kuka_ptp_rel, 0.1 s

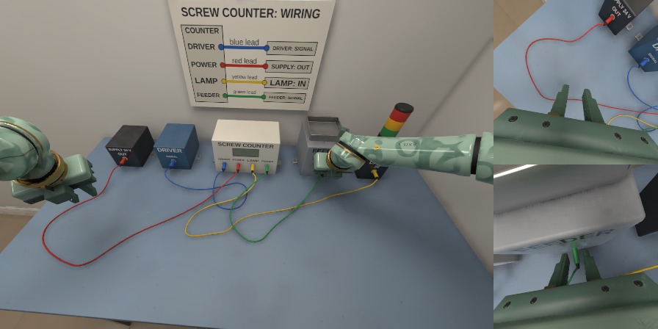R joints 95 34 -117 84 -134 53 -126, 625 -219 56, 48 1 -88, 1 -100 0, 26. L joints 111 84 -111 130 95 -96 112, 406 406 170, 28 20 -94, 57 -82 0, 27. Torso joints 321. Base. Head 4 46. Camera 153 5 558, 69 5 -72, 6 -100 0

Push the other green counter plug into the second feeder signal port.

R: PTP_REL {A1 1.44, A2 1.23, A3 -0.23, A4 2.87, A5 -0.69, A6 1.37, A7 0.65}
L: PTP_REL {A1 0.01, A2 0.00, A3 0.01, A4 0.05, A5 0.01, A6 -0.05, A7 0.06}
